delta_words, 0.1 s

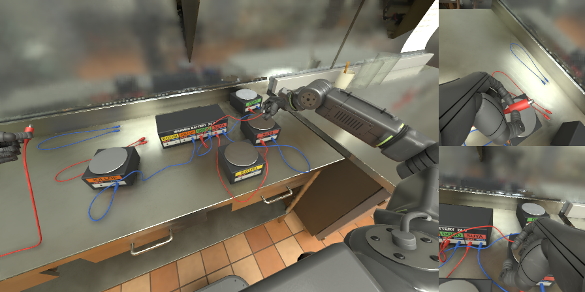R 164 351 518, -54 84 2, -1 -2 100, 8, tips 15 25 91, 15 55 91, 5 36 62, -8 33 56, -18 32 50. L -445 253 278, 38 52 76, 88 -46 -13, 3, tips 16 -27 90, 16 -48 92, 5 -37 55, -8 -35 49, -18 -35 44. Base. Head -20 45. Camera 561, 0 71 71, 100 0 0

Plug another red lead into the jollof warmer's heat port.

R right 0 close 1t500500500i500500500m500500500r500500499l500500500 L down 26 near 2 tipnear 2 ccw 1 tipleft 1 close 3t501496498i501504498m500500500l500500500 B500500500 E501500
